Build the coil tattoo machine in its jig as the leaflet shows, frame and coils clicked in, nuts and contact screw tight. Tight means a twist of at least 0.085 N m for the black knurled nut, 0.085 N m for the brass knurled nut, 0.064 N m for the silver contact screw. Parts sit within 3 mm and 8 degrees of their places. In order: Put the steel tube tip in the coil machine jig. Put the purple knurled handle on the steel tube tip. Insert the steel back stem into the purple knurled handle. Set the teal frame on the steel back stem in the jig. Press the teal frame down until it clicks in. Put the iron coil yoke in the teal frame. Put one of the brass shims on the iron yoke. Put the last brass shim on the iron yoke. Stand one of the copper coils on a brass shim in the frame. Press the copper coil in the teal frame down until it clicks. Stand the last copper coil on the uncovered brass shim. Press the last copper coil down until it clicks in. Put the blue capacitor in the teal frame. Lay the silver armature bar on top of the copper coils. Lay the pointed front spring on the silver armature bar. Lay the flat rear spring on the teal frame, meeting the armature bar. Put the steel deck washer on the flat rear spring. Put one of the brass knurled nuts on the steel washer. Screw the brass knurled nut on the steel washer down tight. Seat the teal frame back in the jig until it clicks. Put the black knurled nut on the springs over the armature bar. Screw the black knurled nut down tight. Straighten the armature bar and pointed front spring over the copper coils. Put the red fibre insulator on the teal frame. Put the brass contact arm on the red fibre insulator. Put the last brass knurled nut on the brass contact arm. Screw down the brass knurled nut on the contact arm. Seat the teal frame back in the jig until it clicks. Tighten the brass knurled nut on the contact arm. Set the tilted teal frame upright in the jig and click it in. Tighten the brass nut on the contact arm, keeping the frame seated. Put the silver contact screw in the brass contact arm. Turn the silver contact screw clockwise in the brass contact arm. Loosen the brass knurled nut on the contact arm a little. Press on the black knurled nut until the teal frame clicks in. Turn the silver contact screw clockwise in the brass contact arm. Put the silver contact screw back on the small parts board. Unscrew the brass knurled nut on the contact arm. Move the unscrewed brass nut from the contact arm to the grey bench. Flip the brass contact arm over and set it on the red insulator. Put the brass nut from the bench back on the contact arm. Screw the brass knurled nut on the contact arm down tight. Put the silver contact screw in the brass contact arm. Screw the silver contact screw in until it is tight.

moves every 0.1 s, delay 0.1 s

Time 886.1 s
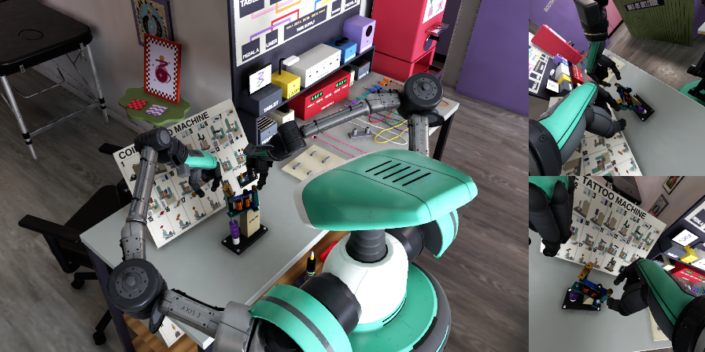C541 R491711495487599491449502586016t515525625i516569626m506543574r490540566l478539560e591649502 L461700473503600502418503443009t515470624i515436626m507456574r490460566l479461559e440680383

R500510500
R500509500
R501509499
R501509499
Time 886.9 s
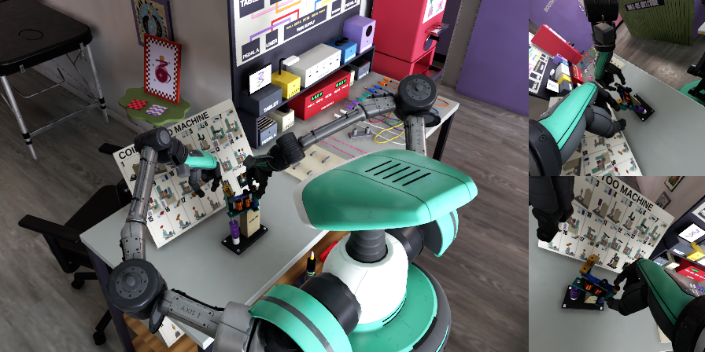C541 R491719495488599490449502586016t515525625i516569626m506543574r490540566l478539560e589651503 L461700473503600502418503443009t515470624i515436626m507456574r490460566l479461559e440680383

hold
Rt500506500i500494500
hold
Rt500506500i500493500
Rt500505500i500493500
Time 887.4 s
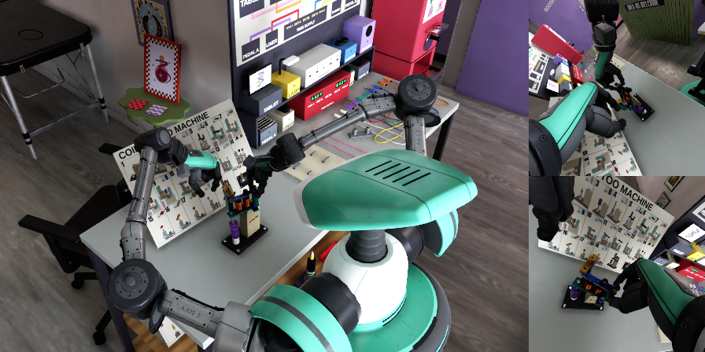C541 R491719494488599491449502586008t515530625i516564626m506543574r490540566l478539560e589651503 L461700473503600502418503443009t515470624i515436626m507456574r490460566l479461559e440680383

Rt500505500i500493500
Rt500501499i500496499
Rt500505498i501494497m500500499r500500499l501500499
Rt501510497i502490496m500500497r500500497l501500497
